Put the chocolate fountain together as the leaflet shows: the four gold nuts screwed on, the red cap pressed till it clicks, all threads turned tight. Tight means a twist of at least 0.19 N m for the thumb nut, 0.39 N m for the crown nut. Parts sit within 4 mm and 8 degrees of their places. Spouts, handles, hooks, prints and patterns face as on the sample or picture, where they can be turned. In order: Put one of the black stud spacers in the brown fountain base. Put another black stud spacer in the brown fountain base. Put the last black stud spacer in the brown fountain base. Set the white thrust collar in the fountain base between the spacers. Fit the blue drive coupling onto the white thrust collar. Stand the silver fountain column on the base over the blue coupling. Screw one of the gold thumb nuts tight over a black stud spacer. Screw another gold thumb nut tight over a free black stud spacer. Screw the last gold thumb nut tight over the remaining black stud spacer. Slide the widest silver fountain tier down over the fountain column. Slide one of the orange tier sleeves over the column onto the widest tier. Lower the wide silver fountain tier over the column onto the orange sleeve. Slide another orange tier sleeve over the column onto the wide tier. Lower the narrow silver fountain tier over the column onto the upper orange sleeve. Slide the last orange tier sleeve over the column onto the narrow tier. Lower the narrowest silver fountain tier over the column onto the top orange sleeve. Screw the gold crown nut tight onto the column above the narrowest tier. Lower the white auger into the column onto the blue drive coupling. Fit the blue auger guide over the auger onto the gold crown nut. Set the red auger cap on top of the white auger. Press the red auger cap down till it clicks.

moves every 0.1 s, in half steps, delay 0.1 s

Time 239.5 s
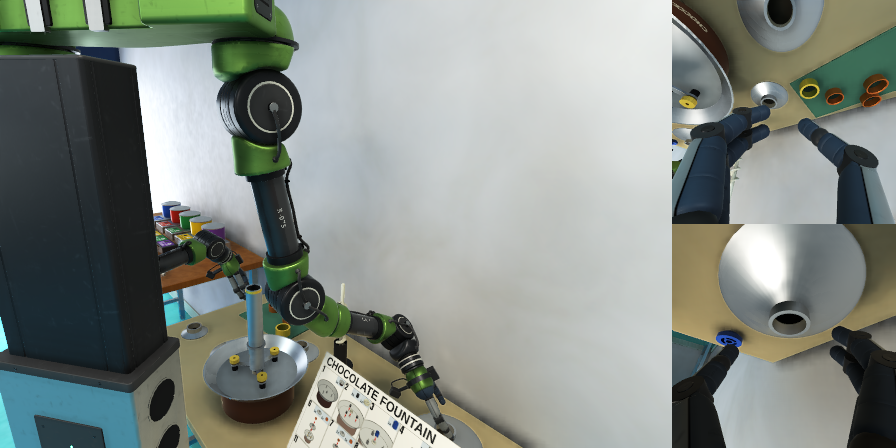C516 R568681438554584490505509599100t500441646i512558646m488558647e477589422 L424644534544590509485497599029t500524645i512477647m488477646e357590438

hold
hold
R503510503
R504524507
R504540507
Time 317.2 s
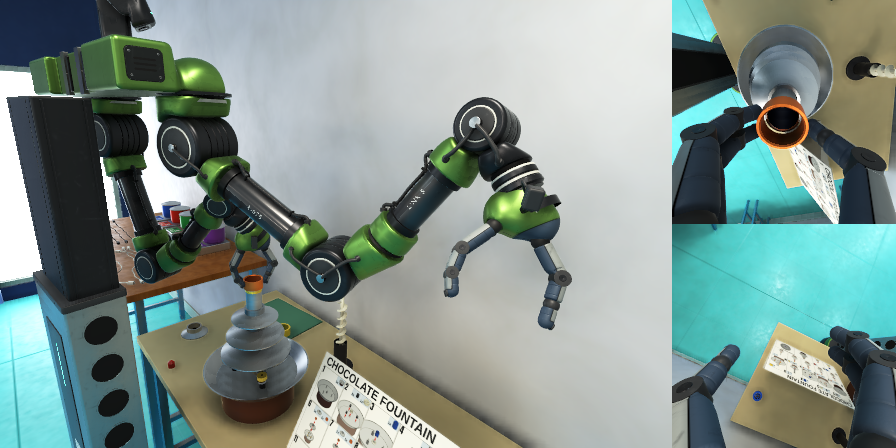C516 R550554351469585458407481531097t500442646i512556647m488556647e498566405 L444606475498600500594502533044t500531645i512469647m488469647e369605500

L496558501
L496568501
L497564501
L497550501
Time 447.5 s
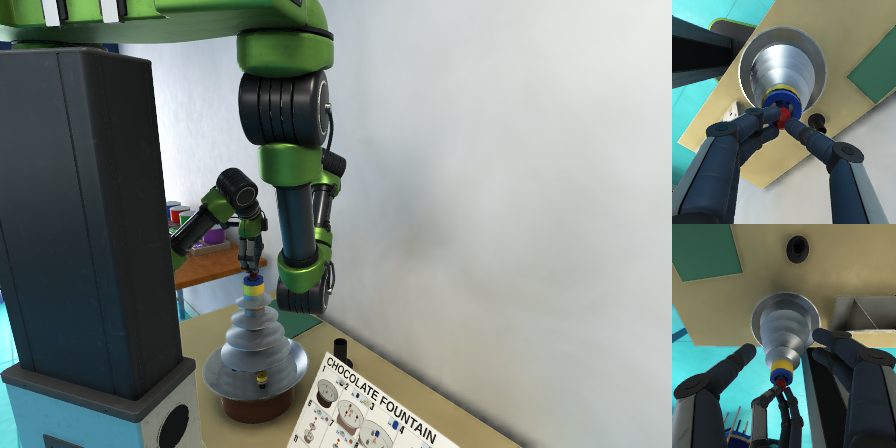C516 R474584498489599496571505430060t500461645i512538647m488538647e482587423 L444596476500600500518500598004t500510644i512488647m488488647e376590430

hold
L499506499
Lt500498500i500504499m500503499
Lt500499500i500501500m500501500
Lt500501500i500499500m500499500
Lt500502500i500498500m500498500
Lt500504500i500496500m500496500
Lt500505500i500495500m500495500
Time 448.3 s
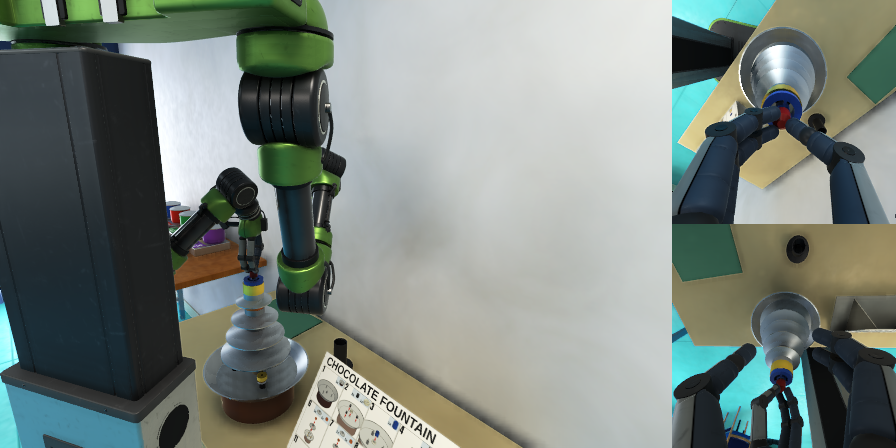C516 R473584497489599496571505430060t500461645i512538647m488538647e482586423 L444596476500600500518500598006t500511643i512488647m488487647e376590430

L499500499t500516502i500485500m500485500
L499488499t500524501i500474499m500475499
L499472499t500523501i500468498m500469498
L499450496i500483500m500483500
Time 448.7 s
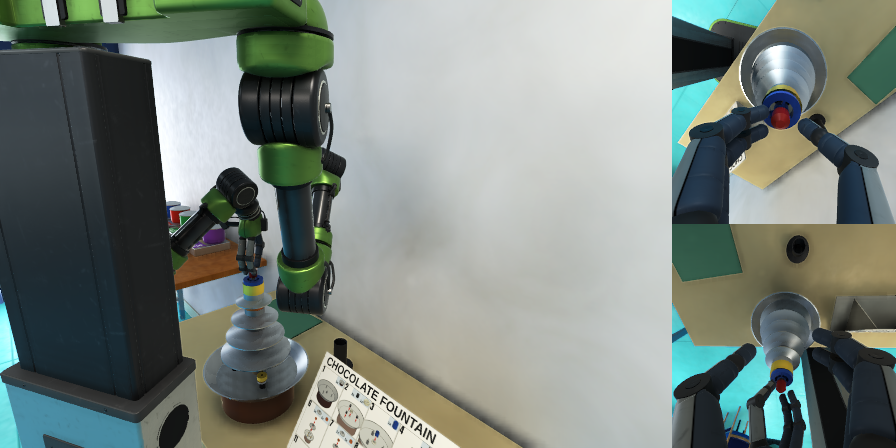C516 R474584497489599496571505430060t500461645i512538647m488538647e482586423 L444596476500600500518500598040t500528645i512471647m488471646e377590430

L500434497i500495500m500495500
L499434496i500503501m500503501
L500444497
L499464499
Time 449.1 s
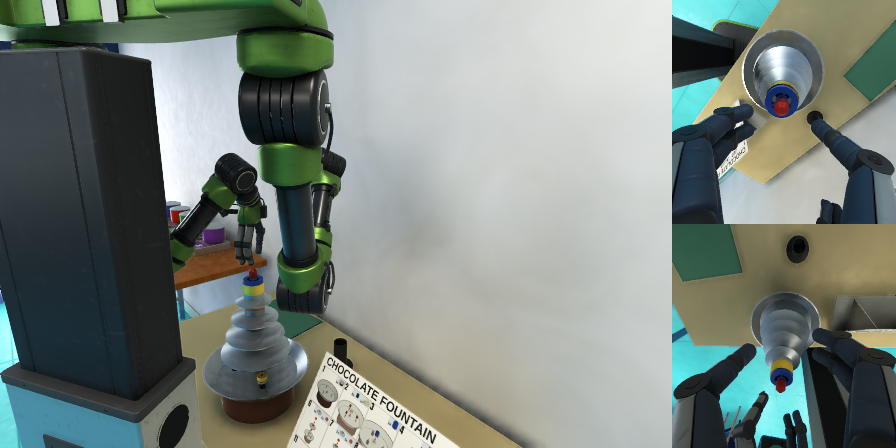C516 R474584497489599496571505430060t500461645i512538647m488538647e482586423 L444587476500600500518500598061t500539645i512460646m488461646e382590432

L499480499i500501500
Li500501500
hold
hold
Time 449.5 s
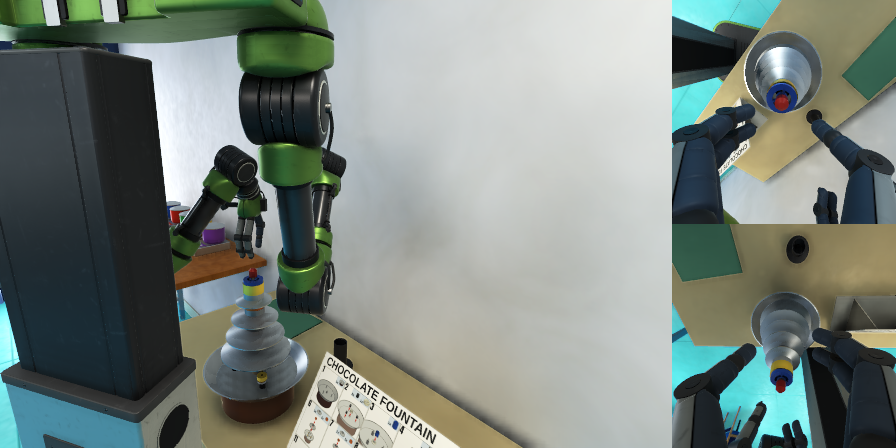C516 R474584497489599496571505430060t500461645i512538647m488538647e482586423 L444583476500600500518500598060t500539645i512461647m488462646e386589434

hold
hold
hold
L497500497
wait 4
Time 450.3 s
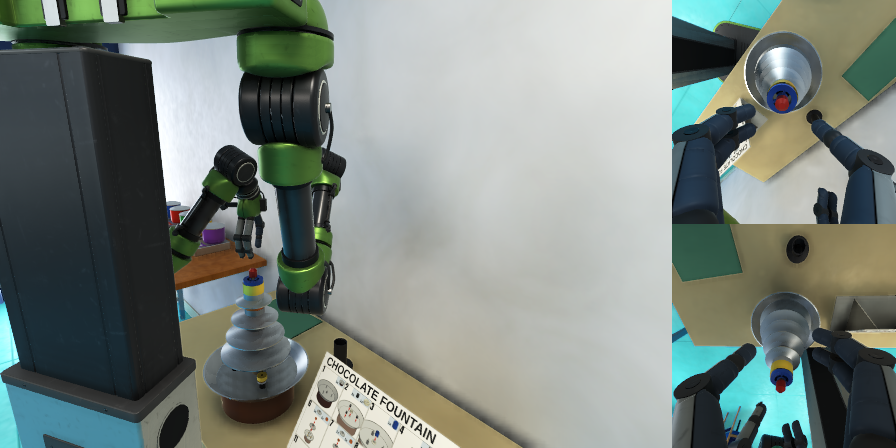C516 R474584497489599496571505430060t500461645i512538647m488538647e482586423 L444583476500600500518500598059t500539645i512462647m488462646e386589434

hold
hold
hold
hold
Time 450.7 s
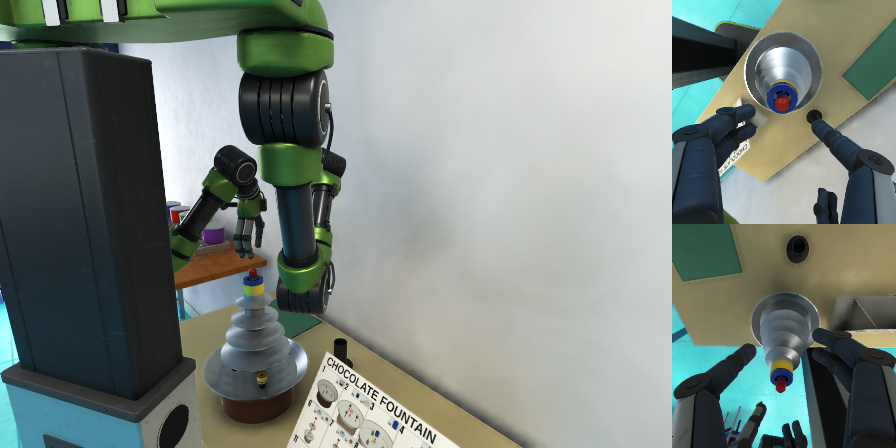C516 R474584497489599496571505430060t500461645i512538647m488538647e482586423 L444583476500600500518500598059t500539645i512462647m488462646e386589434

hold
hold
hold
hold
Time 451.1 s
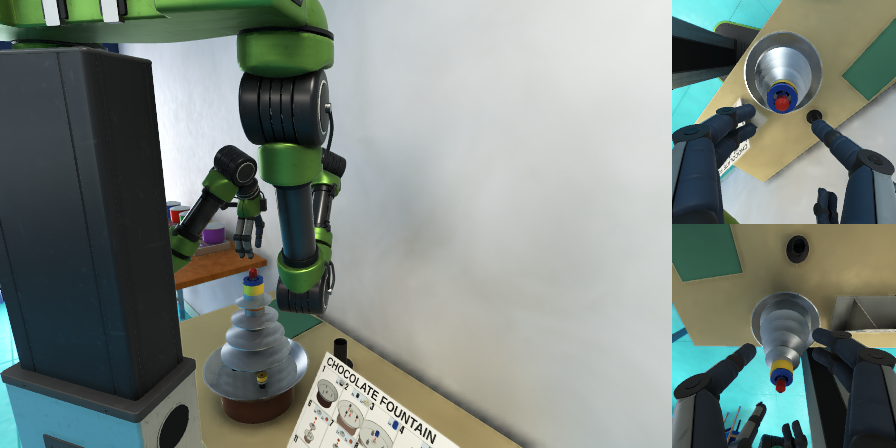C516 R474584497489599496571505430060t500461645i512538647m488538647e482586423 L444583476500600500518500598059t500539645i512462647m488462646e386589434

done
